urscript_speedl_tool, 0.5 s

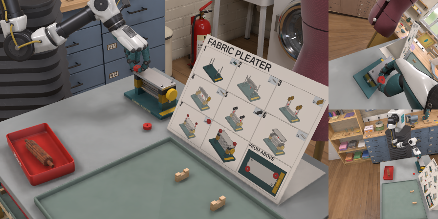R -89 672 1365, 1 100 1, 87 0 -49, 17, tips 15 30 124, 25 62 125, 6 63 125, -10 43 56, -22 42 51. Base. Camera 786, 0 52 85, 100 0 0

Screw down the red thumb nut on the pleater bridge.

speedl(in_tool([0.002, 0.002, 0.002, 0.01, 0.00, 2.06]), a=5)
rq_move(250)
set_thumb([0.000, 0.000, 0.000])
set_index([0.000, 0.000, 0.000])
set_middle([0.000, 0.000, 0.000])
set_ring([0.000, 0.000, 0.000])
set_little([0.000, 0.000, 0.000])
set_base([0.000, 0.000, 0.000])
